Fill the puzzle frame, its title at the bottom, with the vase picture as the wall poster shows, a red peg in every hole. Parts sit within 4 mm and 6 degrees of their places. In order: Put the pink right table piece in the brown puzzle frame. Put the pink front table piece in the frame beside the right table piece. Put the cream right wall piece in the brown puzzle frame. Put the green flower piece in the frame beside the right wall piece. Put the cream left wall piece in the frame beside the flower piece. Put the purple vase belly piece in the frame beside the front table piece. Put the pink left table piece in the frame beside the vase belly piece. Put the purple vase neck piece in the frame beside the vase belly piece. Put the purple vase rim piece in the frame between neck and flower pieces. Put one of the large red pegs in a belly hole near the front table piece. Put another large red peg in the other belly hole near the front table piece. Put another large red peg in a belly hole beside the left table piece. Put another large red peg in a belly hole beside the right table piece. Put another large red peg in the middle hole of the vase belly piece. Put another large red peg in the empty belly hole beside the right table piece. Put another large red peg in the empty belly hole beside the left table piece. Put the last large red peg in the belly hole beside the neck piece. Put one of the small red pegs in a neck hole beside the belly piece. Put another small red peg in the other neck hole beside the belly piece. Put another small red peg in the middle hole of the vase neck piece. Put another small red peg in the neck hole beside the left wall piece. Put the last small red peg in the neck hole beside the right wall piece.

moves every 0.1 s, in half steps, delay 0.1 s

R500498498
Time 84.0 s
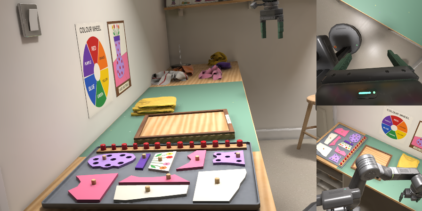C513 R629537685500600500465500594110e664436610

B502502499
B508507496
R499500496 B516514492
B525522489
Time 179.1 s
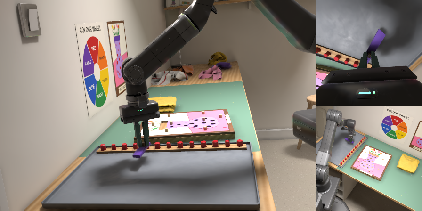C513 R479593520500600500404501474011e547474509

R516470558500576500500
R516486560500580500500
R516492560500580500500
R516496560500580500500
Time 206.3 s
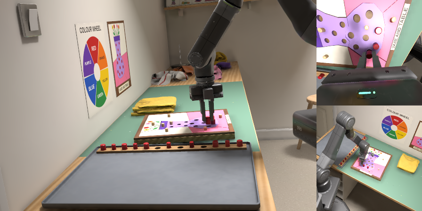C513 R535596572500600500600500510017e569456541

hold
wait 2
R502504498
R502508498
R502512498
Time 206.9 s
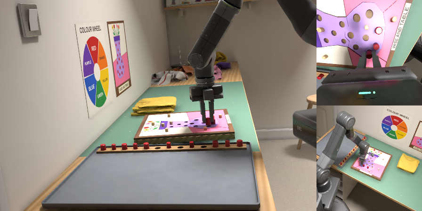C513 R535596571500600500600500510017e568456541

R502512498
R502508500
R502504500
R502502500
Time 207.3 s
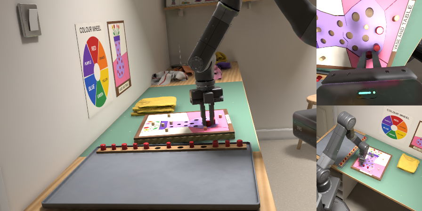C513 R535599571500600500600500510017e566458542

hold
hold
R502500500500500500510
hold
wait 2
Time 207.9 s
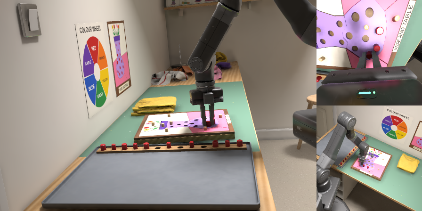C513 R535599571500600500600500510017e566458542

hold
R502498498
R502494498
R502490498
R502480500
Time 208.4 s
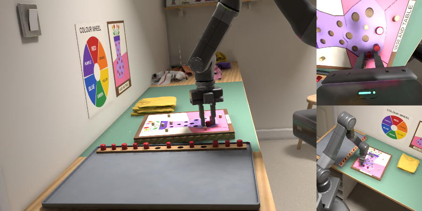C513 R535599571500600500600500510027e566458542

R502468500
R493456493500498500500
R474450481500492500500
R449456467500486500500
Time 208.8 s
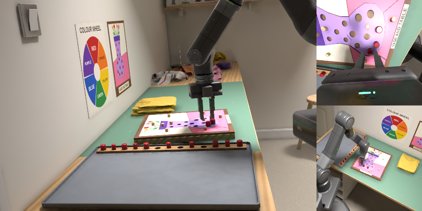C513 R534592571500600500599500511027e570455540

R426476456500480500500
R413492450500476500500
R410498447500476502500
R412500446498476502500
